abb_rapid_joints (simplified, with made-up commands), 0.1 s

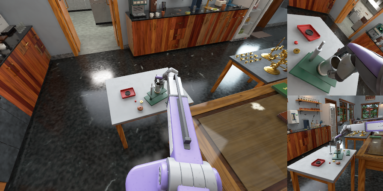R joints 18 84 161 28 -57 -49, 759 -137 179, 1 1 -100, 93 37 1, 42, tips 16 16 122, 24 74 123, 7 74 123, -8 29 64, -17 31 57. Torso joints 703. Base. Head -12 49. Camera 33 154 920, 64 -14 -76, -21 -98 0
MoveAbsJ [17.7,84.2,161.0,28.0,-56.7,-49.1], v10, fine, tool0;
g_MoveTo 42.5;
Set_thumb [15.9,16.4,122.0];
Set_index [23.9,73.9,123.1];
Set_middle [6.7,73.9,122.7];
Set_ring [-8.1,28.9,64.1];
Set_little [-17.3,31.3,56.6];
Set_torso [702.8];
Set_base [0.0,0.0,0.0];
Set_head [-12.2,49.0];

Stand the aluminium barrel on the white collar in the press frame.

MoveAbsJ [17.2,84.5,165.9,26.7,-57.3,-47.9], v200, fine, tool0;
g_MoveTo 27.8;
Set_thumb [18.3,44.5,113.9];
Set_index [22.1,60.0,120.9];
Set_middle [6.1,58.4,117.8];
Set_ring [-8.6,29.3,62.9];
Set_little [-16.7,31.3,57.3];
Set_base [0.1,-0.1,0.0];
